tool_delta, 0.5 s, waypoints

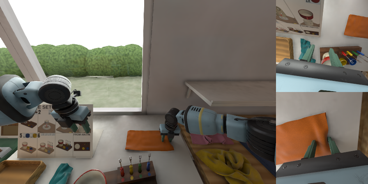R 188 565 383, -2 100 1, 100 2 -1, 40. L -247 333 274, 0 99 11, 99 1 -10, 49. Base. Head 0 29. Camera 578, 0 48 88, 100 0 0

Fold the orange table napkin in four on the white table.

R498502513499499500489 L502500500 B500500500 E501500
